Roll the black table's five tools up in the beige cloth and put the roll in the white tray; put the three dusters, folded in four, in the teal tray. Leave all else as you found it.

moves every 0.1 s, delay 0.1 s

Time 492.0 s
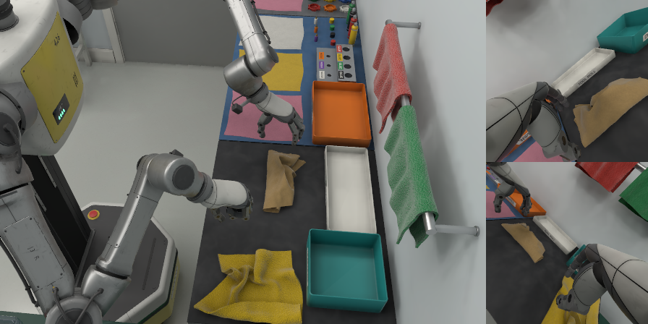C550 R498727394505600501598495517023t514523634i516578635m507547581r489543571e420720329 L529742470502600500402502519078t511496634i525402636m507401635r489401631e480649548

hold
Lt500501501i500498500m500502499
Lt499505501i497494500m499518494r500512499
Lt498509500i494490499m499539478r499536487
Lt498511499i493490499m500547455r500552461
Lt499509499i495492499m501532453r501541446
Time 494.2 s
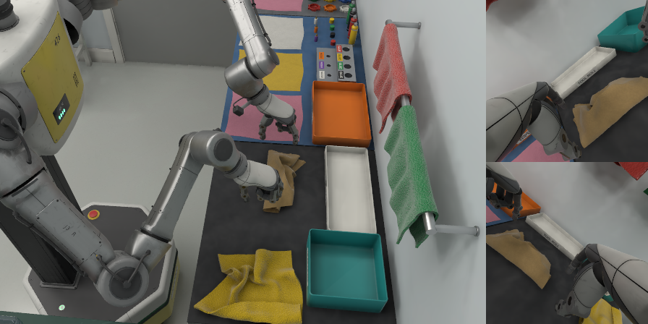C550 R517739417501600500600499498037t513514634i516588635m507547581r489543571e439725357 L530744470502600500402502518057t510499634i516399636m507453580r489457570e481650547

R508513509 L499505499t500501500i500499500
R506513506e502500504 L499505500t500495500i500505500m500500499
R505513505 L500506500t500498500i500502500m500501500
R504513504 L500507500t500495500i500505500m500500499e502504496
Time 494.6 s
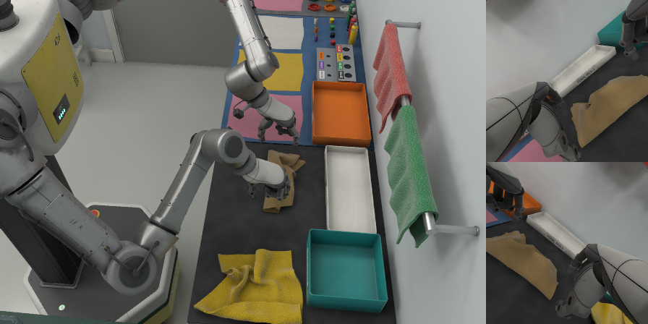C550 R521745421501600499600499496038t512513634i516588635m507547581r489543571e440725360 L530746470502600500402502517052t511496634i516402636m507453580r489456571e481652547

R503513503 L499508499t500501500i500499500m500500501e502505496
R502512502 L499509499e502506495
R500512501 L499511499
R499512500 L498512500
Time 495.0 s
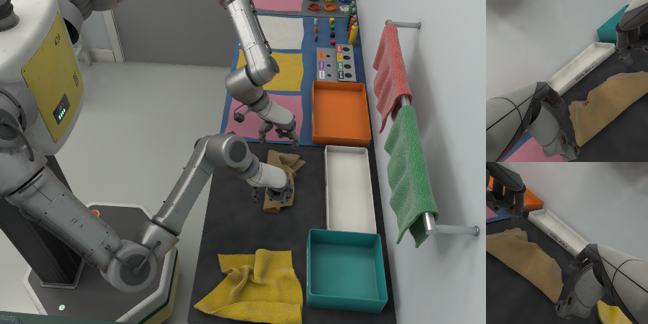C550 R523751422501600500600499497038t512513634i516588635m507547581r489543571e439727361 L530750470502600500402502517051t511495634i516403636m507453581r489456571e482654545

R499510499 L499510500
R499508500 L499508500
R499507500 L499507500
R499506499 L499507500
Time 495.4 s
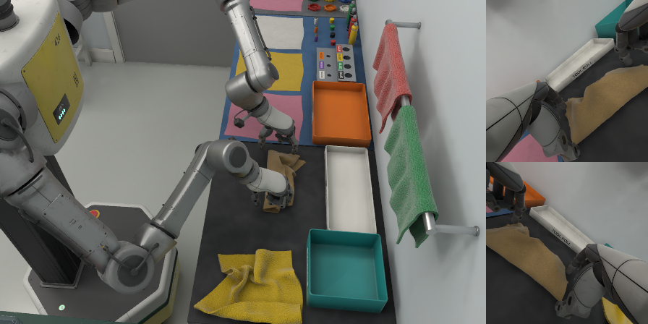C550 R523755423501600500600498497038t512513634i516588635m507547581r489543571e437728361 L530755470502600500402502517051t511495634i516403636m507453581r489456571e482657544

R499505499 L499506500
R499505500 L499505499
R499503500 L499504499
R499501499 L499502500
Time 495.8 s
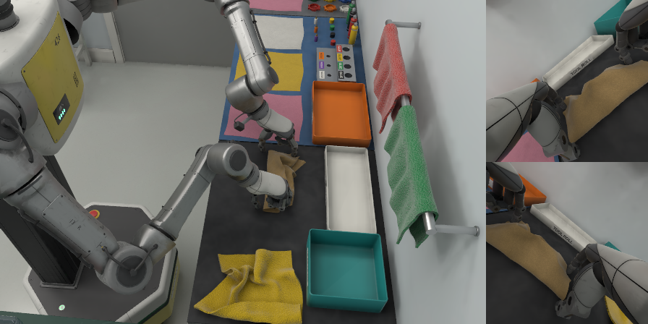C550 R523758422501600500600499497038t512513634i516588635m507547581r489543571e437729361 L530757470502600500402502517051t511495634i516403636m507453581r489456571e482659544

R499500499
hold
hold
R499499500502502500500 L499499499498498500500
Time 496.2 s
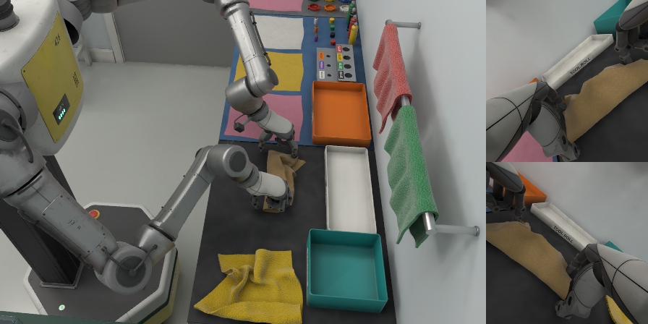C550 R523758422502600500600498497038t512513634i516588635m507547581r489543571e436729361 L530758470502600500402502517051t511495634i516403636m507453581r489456571e482659544

R499499500504504500500 L499499499496496500500t500496500i500504500m500500499
R499499501505504499500 L499499499495495500500t500499500i500501500
R499499501505504499500 L499499498495494501500t500497500i500503500
R499499501505504499500 L498499498495494501500t500501500i500498500
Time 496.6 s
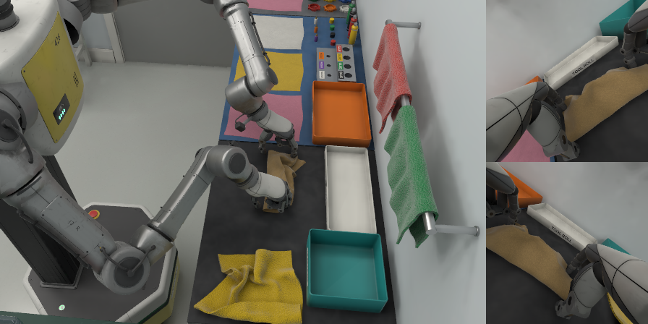C550 R523758423502600506600498491038t512513634i516588635m507547581r489543571e434731362 L530758469501600494401502510048t511493634i516405636m507453580r489456571e481661545

R499499500504503500500 L498499498496495500500
R499499500502502500500 L499499499497497500500
Lt500501500
hold
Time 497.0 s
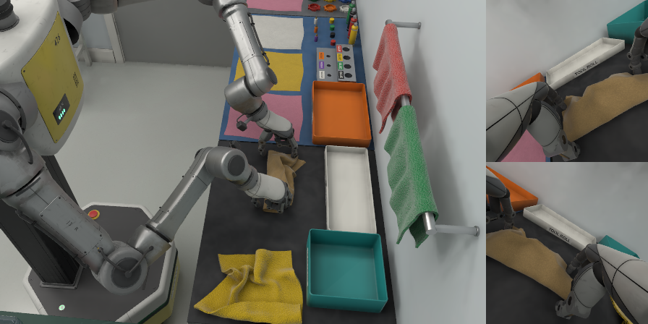C550 R523758423503599510599499487038t512513634i516588635m507547581r489543571e433731362 L530758468501599489400502505050t511494634i516403636m507453580r489456571e480662546

Ri500498500 Lt500499500i500501500
Rt501504500i500495500 Lt501496500i500504500
Rt501507500 Lt501493500i500508500
Rt501508500i500495500 Lt502490500i500510500
Rt500502500i500495500 Lt500499500i500501500
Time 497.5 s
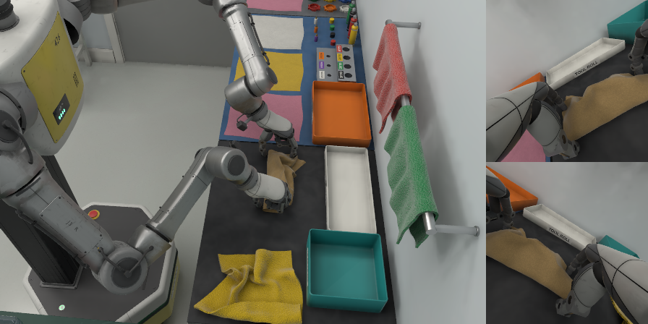C550 R523758423503600510599499487030t513519634i516583635m507547581r489543571e433731362 L530758468501599489400502505040t512488634i516411636m507453580r489456571e480662546

R499499500t500501500 Lt500494500i500505500m500500499r500500499
Rt500501500 Lt500501500i500502500m500500501r500500501
Rt500499500 Lt500498500i500504500m500500501
Rt500505499i500494499m500500498r500500499 Lt500499500i500503500r500500501
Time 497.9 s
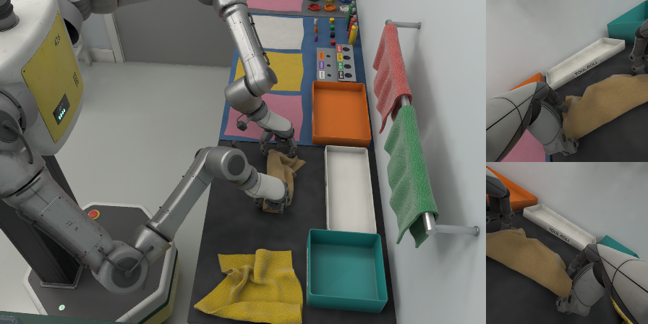C550 R523758423503600510599499487027t514520634i516580635m507547581r489543571e433731362 L530758468501599489400502505036t513486634i516414636m507453580r489456571e480662546

Rt500501500i499500500m500500499r500501500
Rt500502500i500499500r500501500 Lt500498500
Rt500506500i500495500m500500499r500500499 Lt500501500i500502500
Rt500509499i501491499m500500496r500500497 Lt500495499i501507499m500500499r500500499
Rt500506499i500494499 Lt500489499i501513498m500500496r500500497
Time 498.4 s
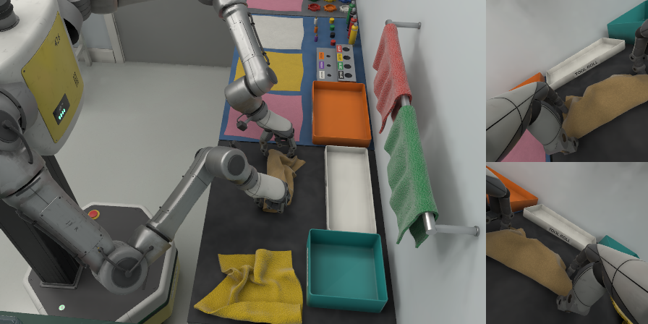C550 R523758423503600510599498487023t514523634i516577635m507547579r489544571e433731362 L530758468501599489400502505033t513484634i516416636m507453581r489456572e480662546

Rt500503500i500497500m500500497r500500497 Lt501487499i501514498
Rm500500497r500500497 Lt500492499i500508499m500500496r500500497
Rt499499501i500500501 Lt500497500m500500497r500500497
Rt499500500m500500499 L498499499t499500500m500500497r500500497
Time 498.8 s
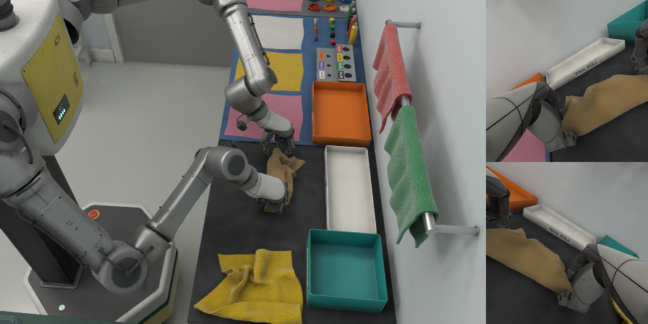C550 R523758423503600510599498487014t515529634i517571635m507547574r489544566e433731362 L530758468501599489400502505015t515472633i517430634m507453576r489456568e480662546

Ri500499500m500500502r500500501 Li499499501m500500497r500500497
Rt500501500r500500502 Lt499501500m500500499r500499498
Ri500499500m500500503 Lm500500501r500499500
Rr500500502 Lm500500503r500500502
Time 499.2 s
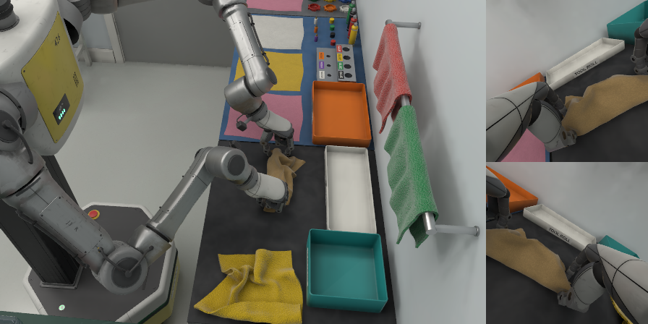C550 R523758423503600510599498487013t515529634i517571635m507547576r489544567e433731362 L530758468501599489400502505016t515473633i516429635m507453573r489456565e480663546

Rt500502500i500498500m499500502 Lt500499500i500502500m500500503r500500503
Rt500506499i500493499m499500500 Lt500494500i501507499r500500501
Rt501511498i501489497m500500497r500501497 L498499499t501489498i502512497m500499498r500499498
Rt500510498r500500497 Lt501487497i502512496m500500497
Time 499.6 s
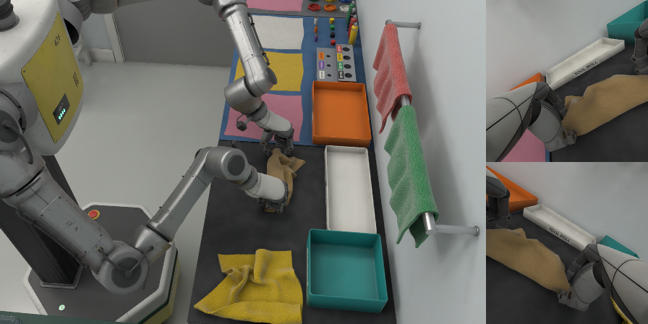C550 R523758423503600510599498487005t516534633i517565634m507547576r489544568e433731362 L529758468501599489400502505008t515469633i517435634m507453575r489455567e480663546

Rt500504499i501496499m500500497r500500497 Lt500491498i501508498m500500497r500499497
Rt499499501i500501501m500500497r500501497 L499499500t499498500i499501501m500500497r500499497
R500499500t499496501i499503501 Lt499504501i499496502m500500497
Ri499503501m500500499r500500499 Lt499504502m500499498
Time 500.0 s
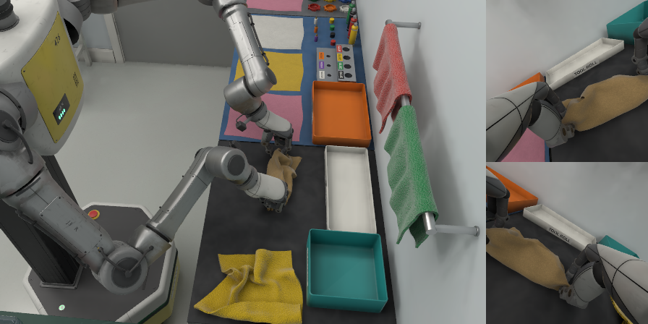C550 R523758423503600510599498487001t517538633i518562634m507547572r489545564e433731362 L529758468501599489400502505000t517462632i518441633m507453571r489454563e480663546

Rm500500502r500499502 Li500497501m500499500r500501500
R499499500m500500503r500499503 L498499500t499502501i499498501m500500502r500501502
Rt500499501i500501501m500500504r500499503 Li499498501m500500504r500501503
Rr500500503 L498499499m500501504r500501504
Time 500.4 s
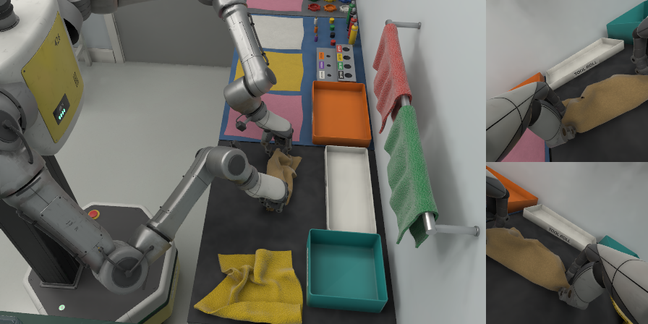C550 R523758423503600510599499487004t516535633i517565635m507547575r489544566e434731363 L529758468501599489400502505005t516466633i517437634m507453572r489455564e480663546

Rt500501500i500499500m500500503 Lt500499500i500501500m500500504
Rt501507498i501493498m500500501r500500501 Lt500495499i501506499m500500502
R500499501t501512497i502488496m500500498r500500498 Lt501490498i502511497m500500498r500500498
Rt501512497i502488496m500500497r500500497 Lt501489497i502512496
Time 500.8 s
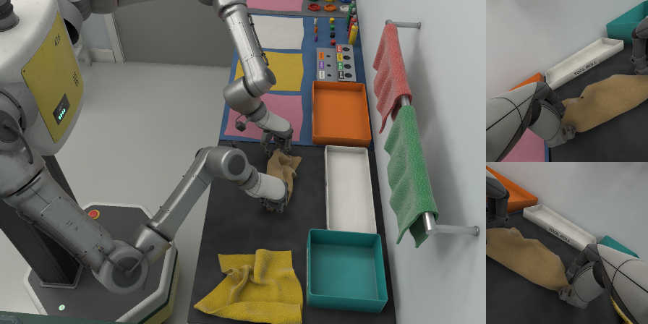C550 R523758423503599510599498487000t517540632i518559634m507547576r489544568e434731363 L529758468501599489400502505000t517462633i518442634m507453575r489456566e480663546

R499500500t500508497m500500497 Lt500491497m500500497r500499497
Rt500508498m500500497r500501497 Lt500492498i501507498m500500497r500499497
Rt500508497i501492497m500500497r500501497 Lt500492498m500500497r500499497
Rt500508498m500500497 L498499499t500492498m500500497r500499497
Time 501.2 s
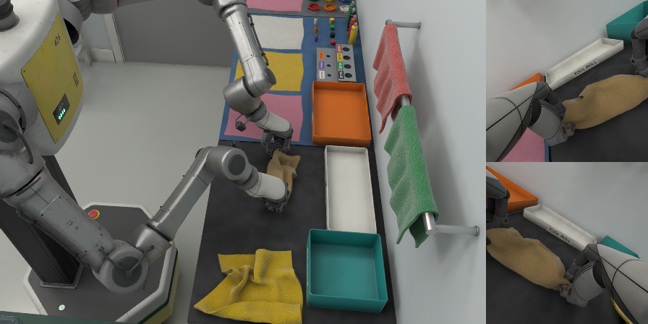C550 R523758424503599510599498487000t517542632i518558633m507547572r489545564e434731363 L529758468501599489400502505000t517460633i518444633m507453571r489455562e480663546

Rt500508497m500500497r500501497 Lt500491497i501508497m500499497
Rt500508497m500500497 Lt500493498i501506498r500499499
R500499500t500508497m500501498 Lt500495499i501504499
Rt500508497m500501498r500501499 Lt500497499i501503499
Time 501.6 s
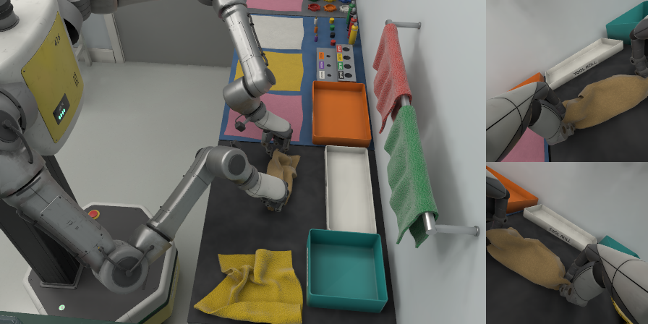C550 R523758424503600510599499487000t517542632i518558633m507547569r489546561e434731363 L529758468501599489400502505000t517460633i518444634m507452568r489454560e480663546

Rt500508497 Lt500498500i500501500
Rt500508497 Lt500499500i499500500m500500502r500501502
Rt500508497 Lt499500500i499499500m500501503r500501503
Rt500508497 Li500499501m500501505r500502504
R499500500t500508497 Lt500501500i500499501m500501505r500501504
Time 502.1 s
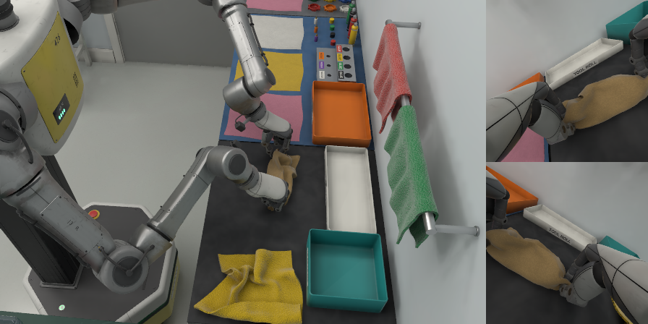C550 R523758424503600510599498487000t517542632i518558633m507548568r489547560e434731363 L529758468501599489400502505000t517460633i518443634m507453571r489455563e480663546

Rt500508497 Li500499501m500500504r500501504
R499500499t500508497 Lm500500503
R499500499t500508497 Lt500501501m499500503r500501503
Rt500508498
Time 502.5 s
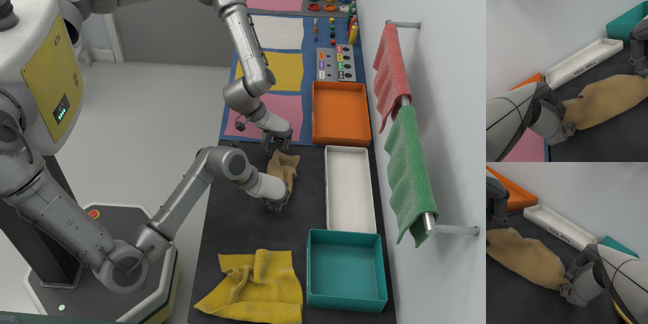C550 R523758423503600510599498487000t517541632i518558633m507548568r489547560e434731363 L529758468501599489400502505000t517461633i518442635m507453576r489456567e480663546

Rt500509498 Lm500500502
Rt500509498 Lr500500501
Rt501516494i503485494 Lt501493498i501506498
Rt502522491i504479491 Lt501484495i502515494m500500498r500499498
Rt502522490i504478490 Lt502475490i504523489m500500497r500500497
Rt502523490 Lt503474489i505525488m500500497r500500497
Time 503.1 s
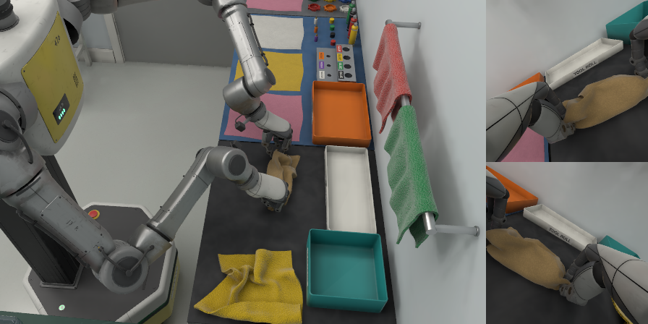C550 R523758423503600510599498487000t517542633i518557634m507548568r489547560e434731363 L529758468501599489400502505000t517460634i518444634m507453576r489456567e480663546

Rt502524490i504478489 Lt503474489m500500497r500500497
Rt502524490 Lt503474488i505525487m500500497r500499497
Rt502524490i504477489 Lt503473488i505525487m500500497r500499497
Rt503524490 Lt503472488m500500497r500499497
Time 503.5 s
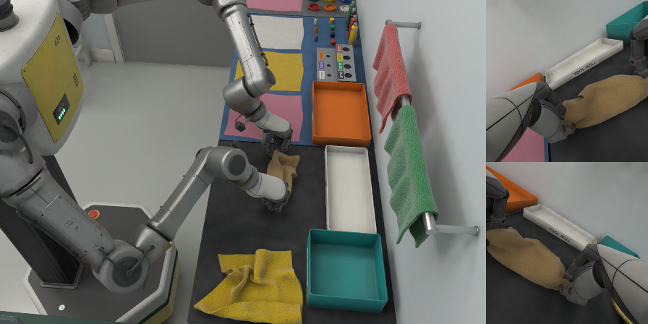C550 R523758423503600510599498487000t517542633i519558634m507548568r489547560e434731363 L529758468501599489400502505000t517460634i518445635m507453573r489456564e480663546

Rt502524490 Lt503473488m500500497r500499497
Rt503524489 Lt503472488m500500497
R499500500t503524489i504476488 Lt503472488m500499498r500499498
Rt503524489 Lt503472488m500499498r500499499
Rt502524489 Lt503472488i505526487
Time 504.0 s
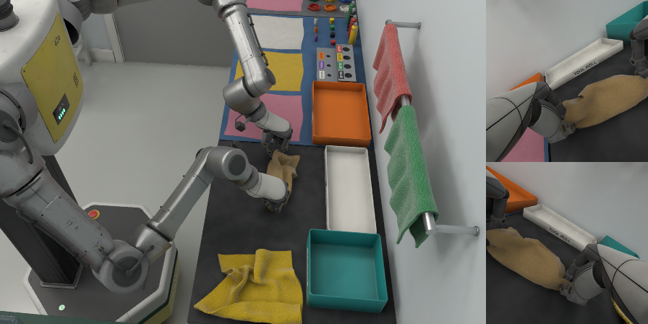C550 R523758423503600510599498487000t517542633i518557634m507548568r489547560e434731363 L529758468501599489400502505000t517460634i518445635m507452568r489454560e480663546

Rt503525489 Lt503472488m500499499
Rt503525489 Lt503472488
Rt503525489 Lt503472488
Rt503525489 Lt503471488
Rt503525489 Lt503471488
R499499500t503525489 L499499500t503471488i505526487
R499497499t503525489 L499497500t503471488
R499495499t503525489 L499495500t503471487i505527486
R500493499t503525489 L499493500t503471487
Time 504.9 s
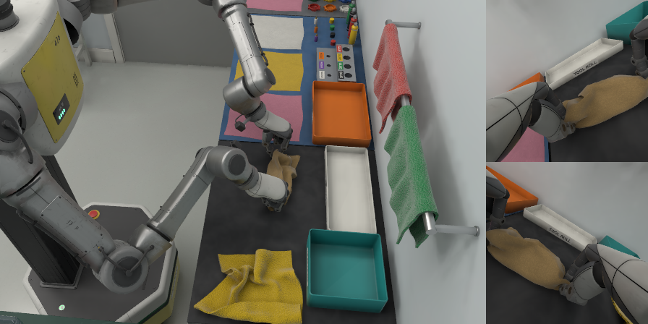C550 R523758423503600510599499487000t517542633i518557634m507548568r489547560e434731363 L529758468501599489400502505000t517460634i518445635m507451568r489454560e480662546

R500492500t503525489e505495498 L499492500t503470487
R501490500t503525489 L500490501t503470487
R502489499t503525489 L501489500t503471487
R503487499t503525489 L502488500t503471487
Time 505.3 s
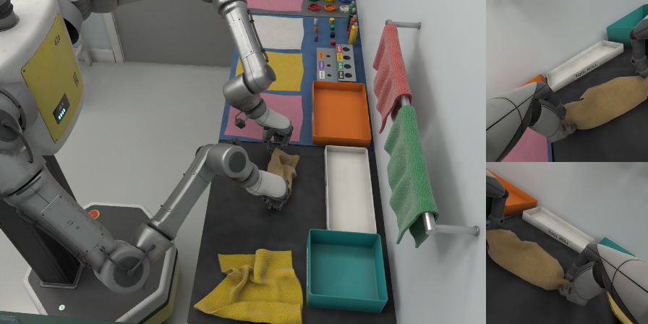C550 R524755423503599510599498487000t517542633i518557634m507548568r489547560e436730362 L529754468501599489400502505000t517460634i518445635m507451568r489454560e480660547

R503486499t503525489 L502487500t503470487
R503486499t503525489 L502486499t503470487
R504487498t503525489 L503487499t503470487
R505487498t503525489 L504488499t503470487
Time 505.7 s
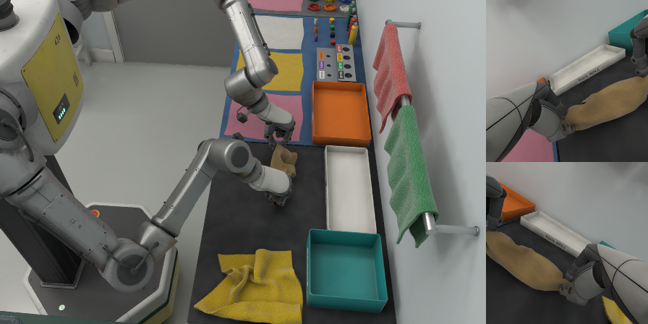C550 R525749423503600510599499487000t517542633i518557634m507548568r489547560e438728362 L530749468501599489400502505000t517460635i518445635m507451568r489454560e480656548

R506488498t503525489 L505488499t503471487
R507488498t503525489 L506488498t503471487
R507489498t503525489 L506489498t503470487
R506490498t503525489 L505490498t503470487
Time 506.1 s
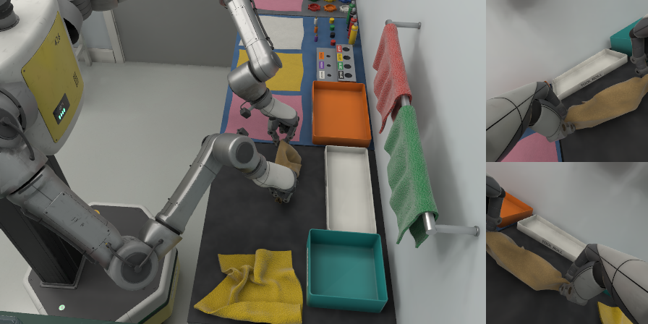C550 R529745422503600510599499488000t517542633i518557634m507548568r489547560e442725363 L533745467501599489400501505000t517460634i518445635m507451568r489454560e481653547

R505491498t503525489 L505490499t503470487
R503493499t503525489 L503493499t503471487
R502496499t503525489 L501496499t503471487
Rt503525489 Lt503470487
